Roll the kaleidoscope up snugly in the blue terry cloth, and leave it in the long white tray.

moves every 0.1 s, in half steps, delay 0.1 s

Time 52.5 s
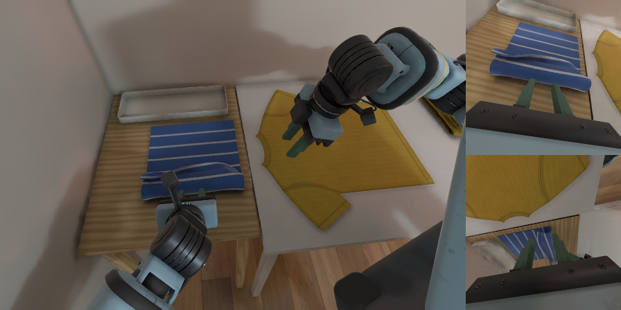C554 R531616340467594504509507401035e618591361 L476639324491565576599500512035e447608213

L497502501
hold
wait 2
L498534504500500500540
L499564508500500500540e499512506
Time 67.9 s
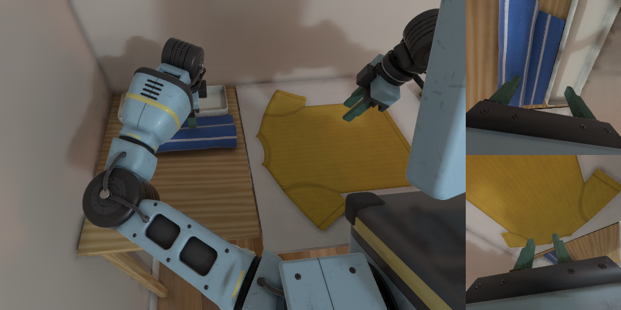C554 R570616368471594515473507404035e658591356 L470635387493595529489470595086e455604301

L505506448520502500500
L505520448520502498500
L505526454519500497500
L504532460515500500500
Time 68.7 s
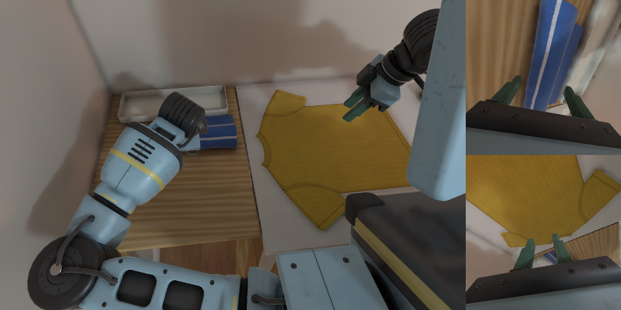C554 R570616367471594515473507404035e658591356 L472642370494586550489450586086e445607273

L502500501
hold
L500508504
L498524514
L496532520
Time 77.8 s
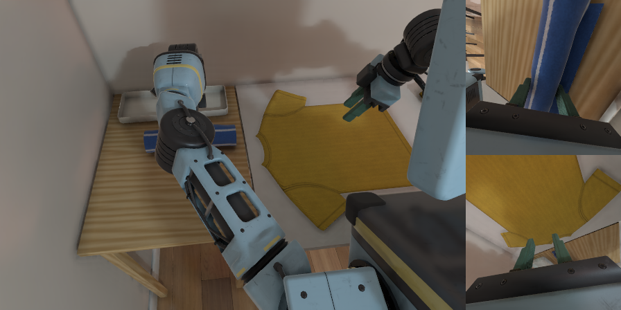C554 R570616368471594515473507404035e658590356 L472650374507585448490553584049e478596326

hold
L499498502
hold
hold
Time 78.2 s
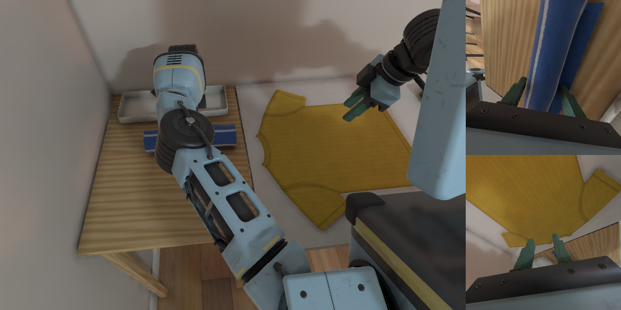C554 R570616368471594515473507404035e658590356 L471650374507585448490553584066e478596327

L499498502
L500492504504500502500
L499484508512500503500
L499484508513500501500
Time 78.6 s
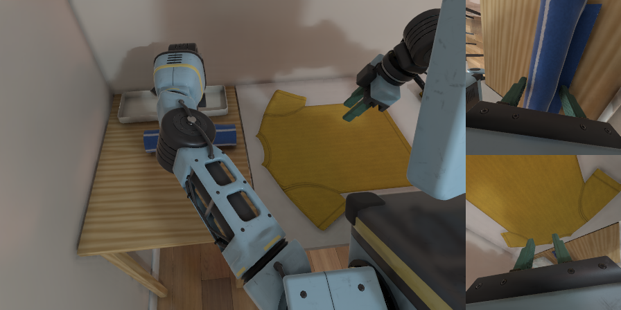C554 R570616368471594515473507404035e658590356 L471649374506586449489552585066e479595327

hold
hold
hold
hold
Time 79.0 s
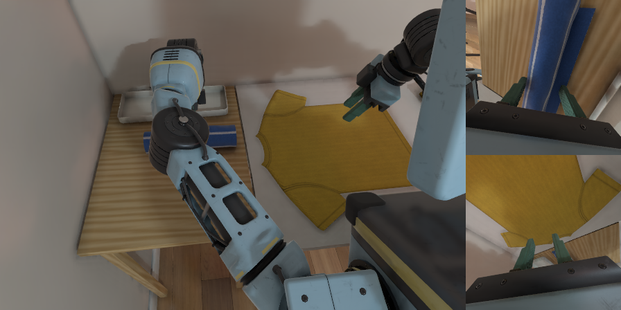C554 R570616368471594515473507404035e658590356 L471647375506588453489547588066e476593325

R456520496502494512465
R412538492502488520500
R396546490503486523500
R396544490505486524500
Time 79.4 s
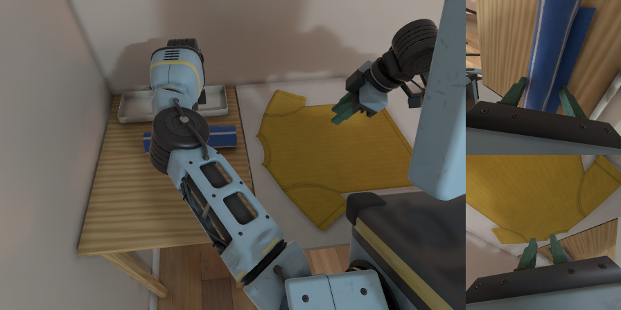C554 R560620367463592514477506403019e654595356 L471647375506588453489547588066e476593325

R396544488506486527500
R396544488506488527500e451546496
R396544490507488525500e447546492
R397544490507488525500e444546489
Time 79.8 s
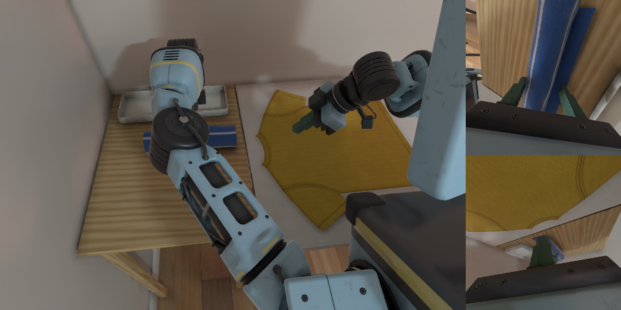C554 R538630364445583513486506401000e642605356 L471647375506588453489547588066e476593325

R397544490508488527500
R397542490508490527500
R403540493509492524500
R412538497508492521500
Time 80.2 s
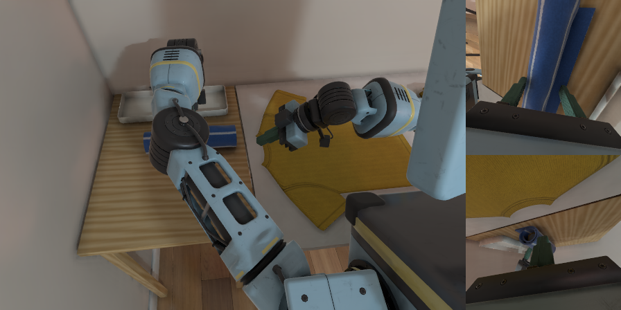C554 R515639362430570511493509401000e629616353 L471647375506588453489547588066e476593325

R434532506504496515500
R454526515503498508500
R465522520
R472520520
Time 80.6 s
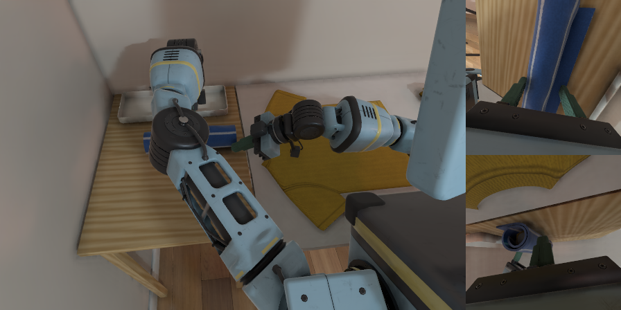C554 R500646363422562511496513401000e618622347 L471647375506588453489547588066e476593325

R486512513
R496504505
hold
hold
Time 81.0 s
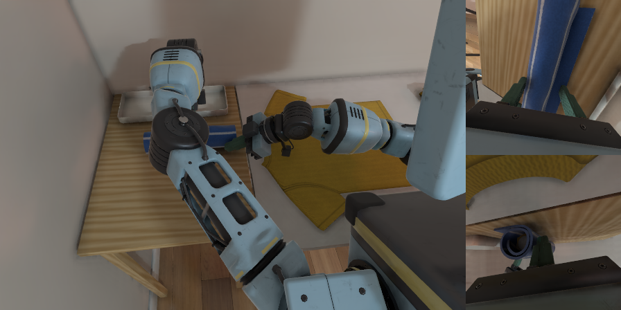C554 R496649366422562511496513401000e614623345 L471647375506588453489547588066e476593325

L500502496514500502514
L500502491531500505500
L498500488541500505500
L502504490549500504500
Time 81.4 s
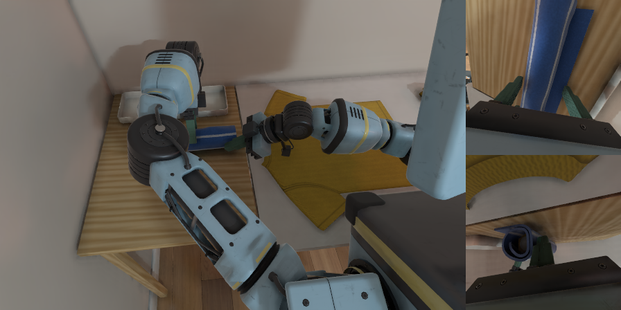C554 R496649366422562511496513401000e614623345 L471648374503594467488533594080e469591318

L501504492552500505500
L501504494557500505500
L502506496561500505500
L501506498560500507500
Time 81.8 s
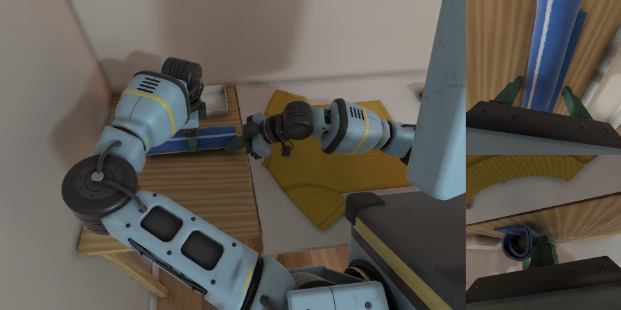C554 R496649366422562511496513401000e614623345 L471648373498600509487491599080e454591297

L502504501559502506500
L504504502550502504500
L502502501538500503500
L502502501519500502500
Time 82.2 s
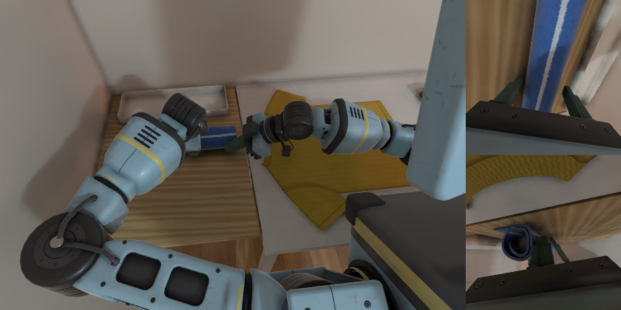C554 R496649366422562511496513401000e614623345 L471649373494587548489451587080e446598277

hold
hold
L498500499500500500500
hold
L500500500500500500461
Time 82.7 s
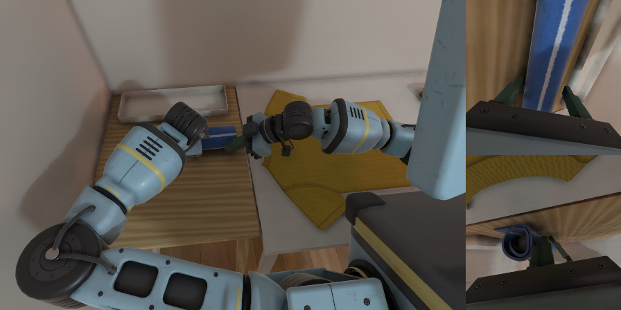C554 R496649366422562511496513401000e614623345 L472649373493585553490447584080e445599273

L499502502
L499506502
L501506503
Re500500500 L501504503498500499500e501490507
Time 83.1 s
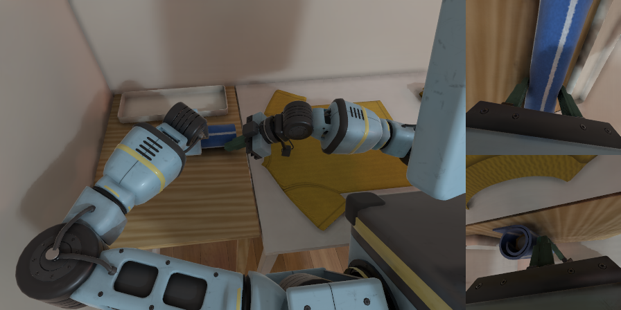C554 R496649366422562511496513401000e614623345 L471650373493585553490447584052e445599273

L499504502486500498500
L498502504473500497500
L498500504460500496500
L498498499450500496500
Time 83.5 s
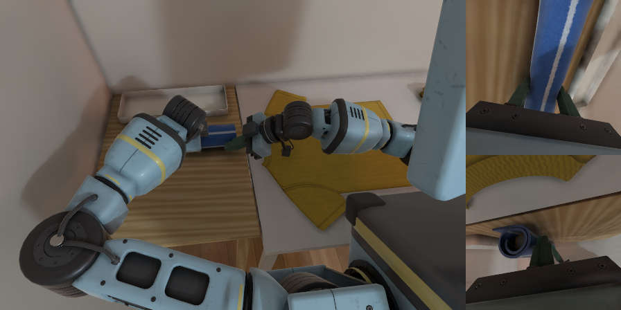C554 R496649366422562511496513401000e614623345 L471650374495590544489456589051e446596278

L501498498446500494500
L501498498444500493500
L501498498441500494500
L502498496441500494500
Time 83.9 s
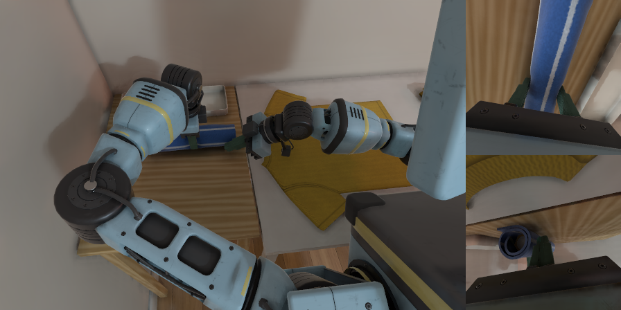C554 R496649366422562511496513401000e614623345 L471650373500600505488495599051e453591296

L501500494445500496500
L500500491448500495500
L499502493454500495500
L501504494464500498500
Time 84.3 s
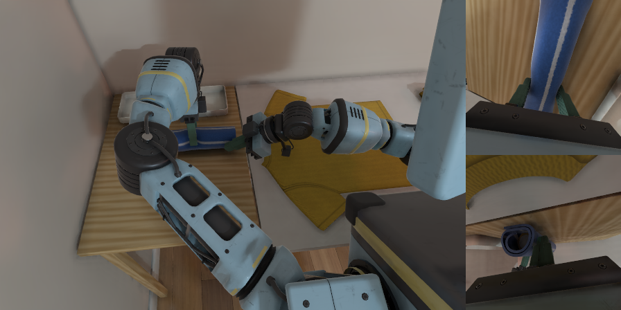C554 R496649366422562511496513401000e614623345 L472650372505593463489537592049e467592316

L500502496478500499500
hold
hold
hold
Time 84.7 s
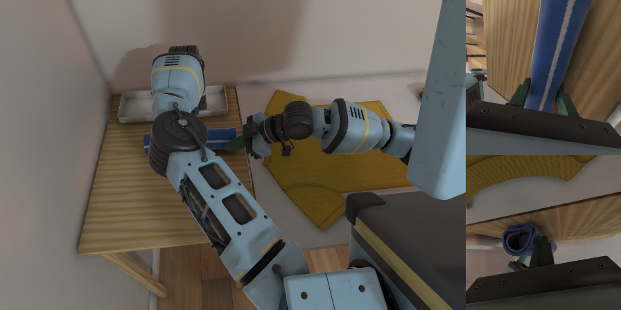C554 R496649366422562511496513401000e614623345 L472650372507585447490553584049e476595324

hold
L498502499500500500533
L498500499
L497498501502500501500
L498494506506500502500
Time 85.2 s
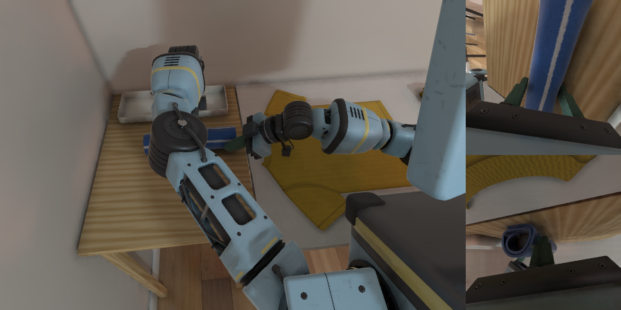C554 R496649366422562511496513401000e614623345 L472650372507585447490553584067e476595324

L498492506516500503500
L498492504529500504500e451468453
L498496499541500505500
L500500496548500505500
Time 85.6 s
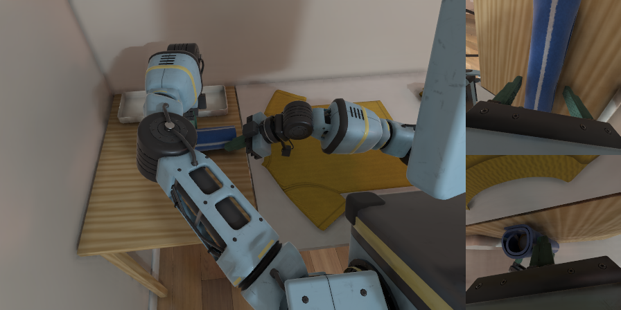C554 R496649366422562511496513401000e614623345 L472648373505591458489542590082e470591319

L500502496555500504500
L500504496561500505500
L502504496565500506500
L503504499567500507500
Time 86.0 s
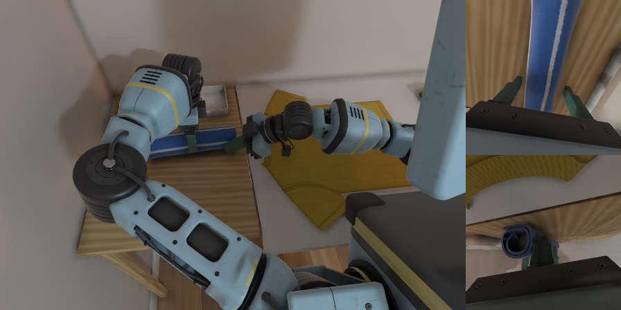C554 R496649366422562511496513401000e614623345 L471649372500600499488501599082e454590298

L502506501561500505500
L502506501550502504500
L504502502536502502500
L502500501517500501500
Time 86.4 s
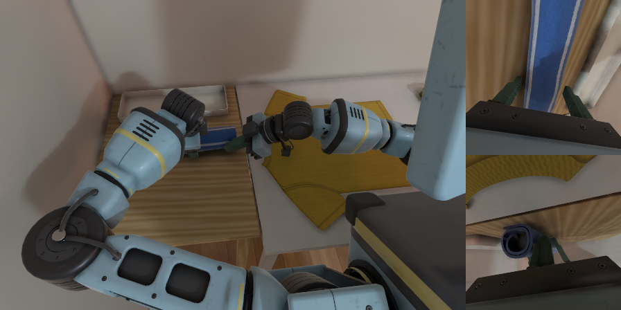C554 R496649366422562511496513401000e614623345 L471650372494590543489457589082e446597277

hold
hold
hold
hold
R503498499 L502504501501498498460
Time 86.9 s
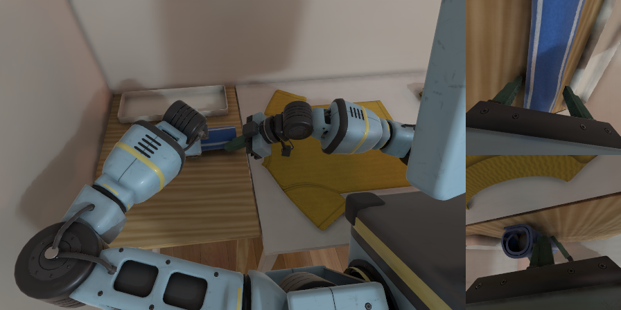C554 R496649366422562511496513401000e614623345 L472650372494587550489450586082e445599274

R506496496e508492506 L501506503499496497460
R516490489 L498508504499494497460
R523484482 L498506504502494496500
R517488486
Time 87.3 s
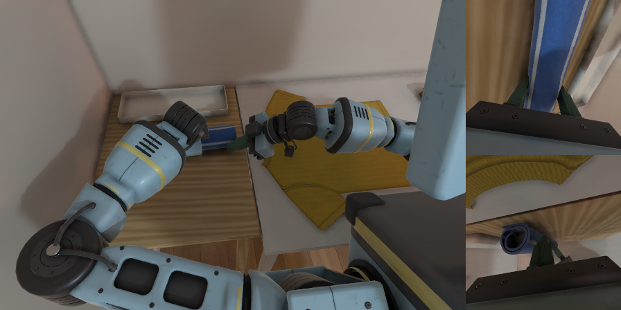C554 R499647365422562511496513401000e616622346 L472651372494587550486450585051e445598274

L500504500
hold
hold
R500500500
R508496497 L499498502
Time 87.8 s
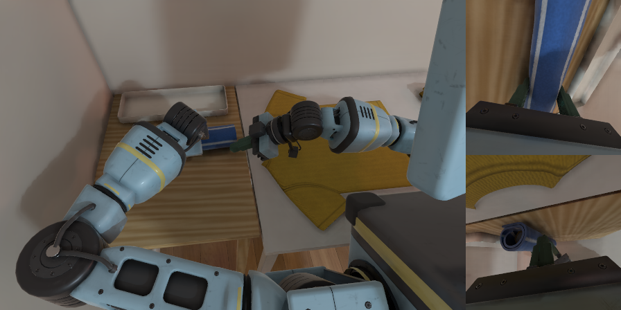C554 R500646363422562511496513401000e619622348 L472651372494586550485450585050e445599274

R535476485 L500476504
R566456478499502497500 L499452508
R587452485496504489500 L498442514e506478511
R596458496495506482500e565458526 L495446522e504480521
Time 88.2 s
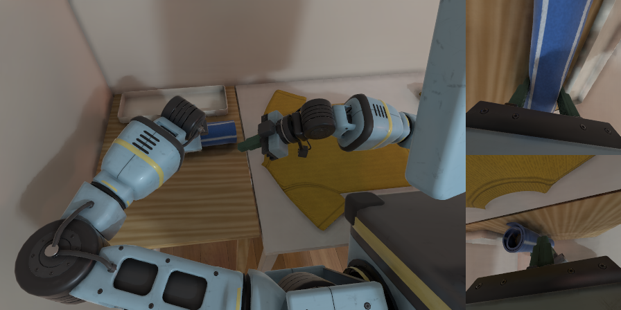C554 R508641360423562512495513401000e626621351 L471646373494586550484450585050e445598275

R601462502492508477500e567452522 L487456540502500501500e508488532
R605462504491508476500e565454517 L481468559
R604462506492508477500e562454512 L474474576504502502500
R604462506492510477500e562454507 L473478582506502502500
